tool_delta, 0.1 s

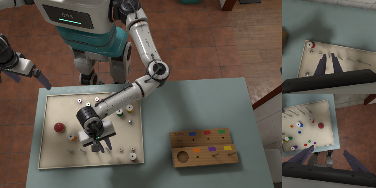R -443 787 378, 0 100 0, -97 0 25, 128. L -152 937 139, 10 97 -24, -93 0 -37, 22. Base. Camera 1030, 0 92 38, 100 0 0

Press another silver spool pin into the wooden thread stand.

L494500521500500500500
